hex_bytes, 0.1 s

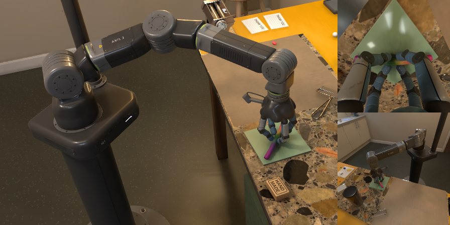R 198 927 955, -1 100 0, 97 1 26, 21, tips 0 -18 146, 18 0 146, 0 19 146, -19 1 147. Camera 1720, -9 64 77, 99 14 0

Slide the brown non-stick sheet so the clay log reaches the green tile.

800800820800800800F51800800800800800800800800800800800800
